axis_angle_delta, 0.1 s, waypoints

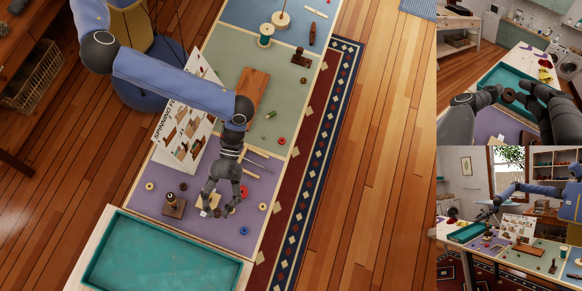R 1044 -623 256, 42 -78 -47, -77 -57 27, 26, tips 0 -23 178, 15 28 178, -15 24 181. Base. Camera 1156 -828 1430, -20 30 -93, 78 63 3

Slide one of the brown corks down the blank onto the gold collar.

position: -5.8 3.4 2.1; rotation: 0.14 0.84 0.52 0.5; gripper: 1.1; thumb: 0.0 0.6 -0.2; index: 0.0 0.0 0.0; middle: 0.0 -1.2 -0.3
base: 0.0 0.0 0.0
